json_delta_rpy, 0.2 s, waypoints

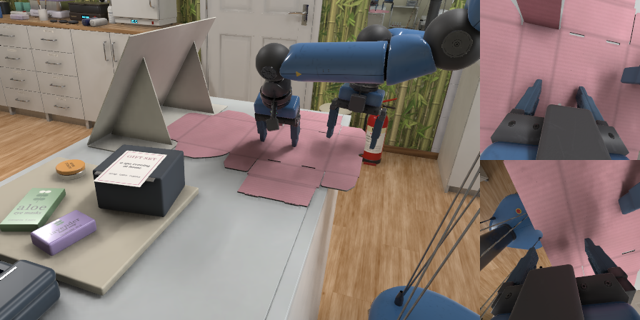R 393 37 30, 6 0 -100, 99 -13 6, 94. L 562 79 19, -1 -43 -90, -100 2 0, 70. Base. Camera 378 935 381, 28 -85 -44, -94 -33 3

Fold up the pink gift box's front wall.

{"right": {"position": {"x": 6.3, "y": 0.1, "z": -14.0}, "rotation": {"roll": 0.0, "pitch": 0.1, "yaw": 0.0}}, "left": {"position": {"x": -2.6, "y": 1.0, "z": -11.9}, "rotation": {"roll": 0.6, "pitch": 0.1, "yaw": -0.2}}, "base": {"forward": 0.2, "left": 0.2, "turn_left": 0.0}}
